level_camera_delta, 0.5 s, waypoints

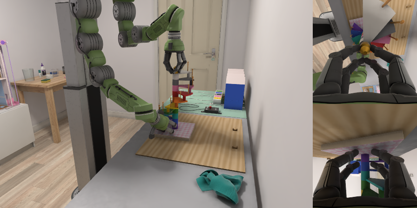R 55 480 1050, 44 61 65, -83 0 56, 28, tips 18 -21 146, 18 22 146, -18 22 146, -18 -22 146. L 84 190 1091, 0 100 0, 87 0 -50, 18, tips 19 17 146, 18 -17 146, -18 -6 146, -18 5 146. Base. Camera 1310, 0 31 95, 100 1 0

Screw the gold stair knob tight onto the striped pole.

R499506501499500500501t500499500i500500501m500500500r500500500 L492500516500632501485t500488495i500518493m500518491r500482490 B500499500
